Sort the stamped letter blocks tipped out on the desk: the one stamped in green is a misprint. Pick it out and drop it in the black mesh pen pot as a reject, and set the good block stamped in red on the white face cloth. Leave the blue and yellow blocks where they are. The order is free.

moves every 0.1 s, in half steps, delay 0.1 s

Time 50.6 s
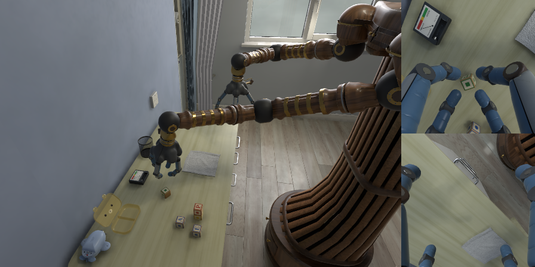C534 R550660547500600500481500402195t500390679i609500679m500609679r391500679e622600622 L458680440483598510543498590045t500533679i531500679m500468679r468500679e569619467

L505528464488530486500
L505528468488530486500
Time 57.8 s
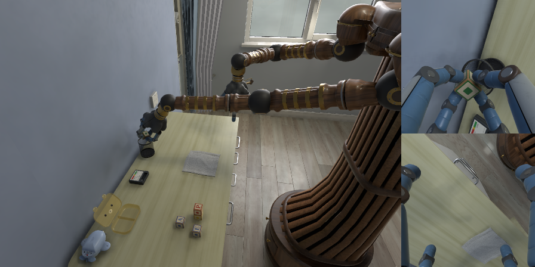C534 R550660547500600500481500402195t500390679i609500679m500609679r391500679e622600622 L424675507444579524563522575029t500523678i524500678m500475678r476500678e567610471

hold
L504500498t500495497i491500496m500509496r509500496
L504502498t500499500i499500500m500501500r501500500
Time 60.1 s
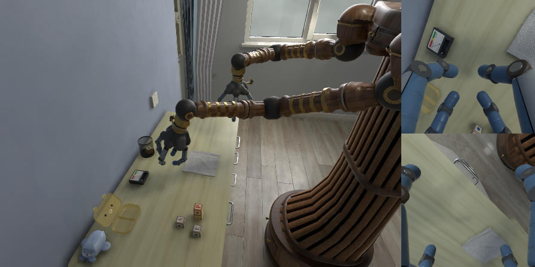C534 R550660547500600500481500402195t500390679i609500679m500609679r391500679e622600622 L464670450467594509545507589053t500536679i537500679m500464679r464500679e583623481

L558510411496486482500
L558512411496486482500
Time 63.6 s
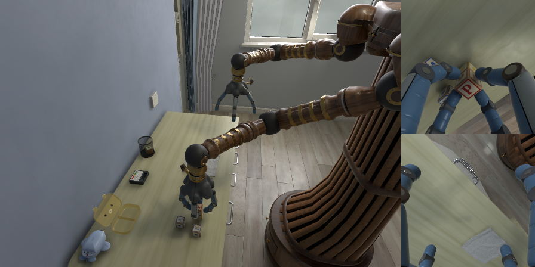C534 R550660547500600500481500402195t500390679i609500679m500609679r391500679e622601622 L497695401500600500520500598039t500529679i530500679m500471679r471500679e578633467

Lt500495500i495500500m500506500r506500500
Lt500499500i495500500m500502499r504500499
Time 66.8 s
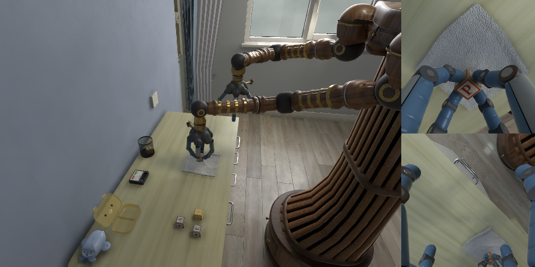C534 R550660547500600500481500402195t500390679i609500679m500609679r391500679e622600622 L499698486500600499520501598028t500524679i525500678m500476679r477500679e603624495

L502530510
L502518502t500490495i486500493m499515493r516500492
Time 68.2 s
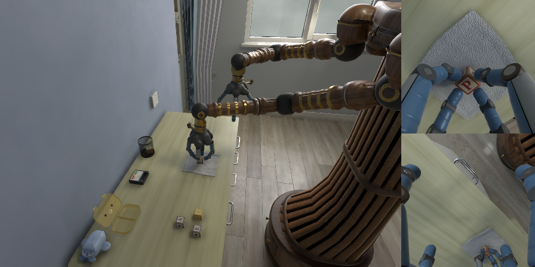C534 R550660547500600500481500402195t500390679i609500679m500609679r391500679e622600622 L499698487500600500520500598037t500529679i529500679m500472679r473500679e604625495

L514416484t500516500i517500500m500483500r483500499e500468520
L521410479t500517500i519500501m500482500r482500500
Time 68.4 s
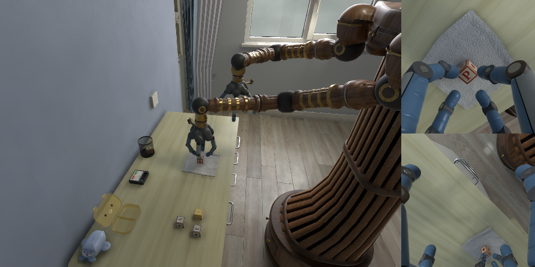C534 R550660547500600500481500402195t500390679i609500679m500609679r391500679e622600622 L500690486499600500520500598053t500537679i537500678m500464679r465500679e605623497

L527422473t500515500i516500500m500483500r483500500
L527444473i509500500m500489500
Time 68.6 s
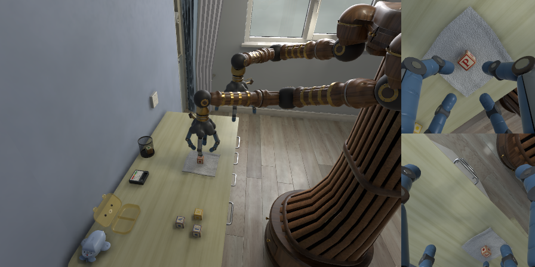C534 R550660547500600500481500402195t500390679i609500679m500609679r391500679e622601622 L503680484499600500520500598075t500548679i548500679m500453679r454500679e606620499

L516472480
L506492492
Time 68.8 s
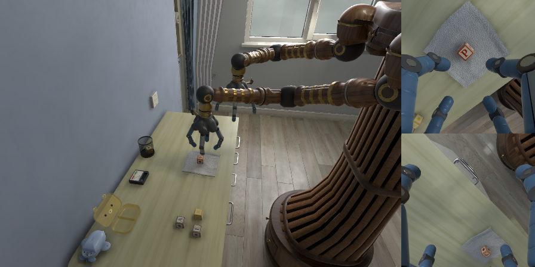C534 R551660547500600500481500402195t500390679i609500679m500609679r391500679e622601622 L505675481499600500520500598088t500554679i554500679m500446679r446500679e608619501

hold
hold
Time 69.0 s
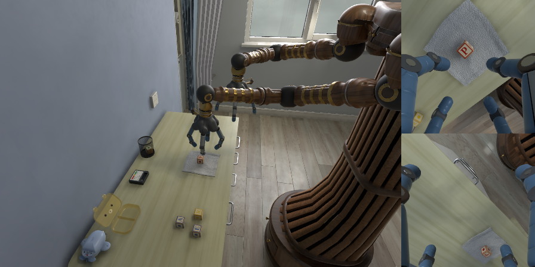C534 R550660547500600500481500402195t500390679i609500679m500609679r391500679e622601622 L506675481499600500520500598090t500555679i554500679m500445679r445500679e608619501

hold
hold
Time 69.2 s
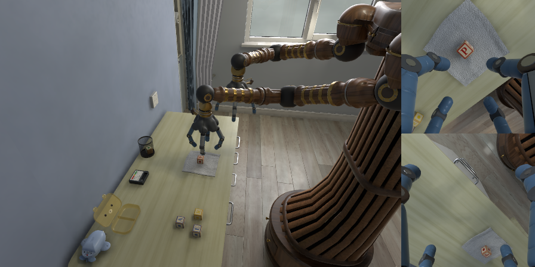C534 R550660547500600500481500402195t500390679i609500679m500609679r391500679e622601622 L506675481500600500520500598090t500555679i554500679m500445679r445500679e608619501

hold
hold
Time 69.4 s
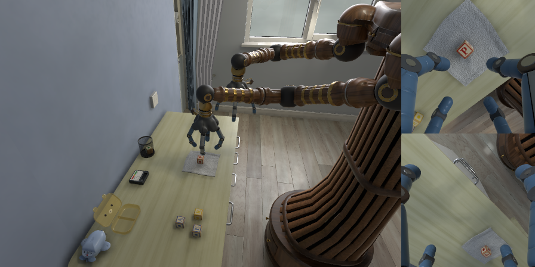C534 R550660547500600500481500402195t500390679i609500679m500609679r391500679e622601622 L506675481500600500520500598090t500555679i554500679m500445679r445500679e607619501

hold
hold
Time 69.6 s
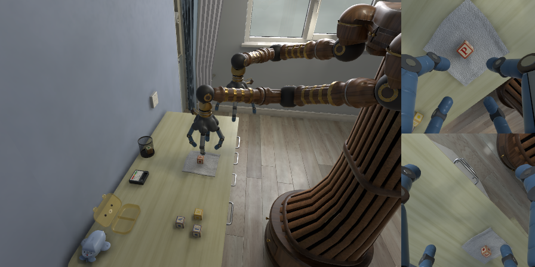C534 R550660547500600500481500402195t500390679i609500679m500609679r391500679e622601622 L506675481500600500520500598090t500555679i554500679m500445679r445500679e607619501

hold
hold
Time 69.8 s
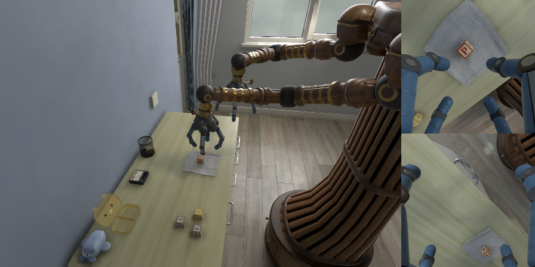C534 R550660547500600500481500402195t500390679i609500679m500609679r391500679e622601622 L506675481500600500520500598090t500555679i554500679m500445679r445500679e607619501

done
